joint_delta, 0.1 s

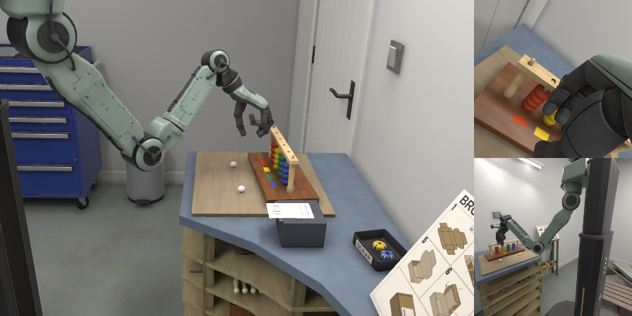R joints -37 30 107 -21 -103 25, 601 325 978, 1 1 -100, 100 3 1, 35, tips 19 29 148, 30 83 150, 9 83 150, -13 48 79. Torso joints 607. Base. Camera 391 -1043 1474, 11 91 -39, 99 -10 4

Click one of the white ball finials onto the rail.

R463461500484524540501t500500500i500500500m500501500r500500501 B500500500
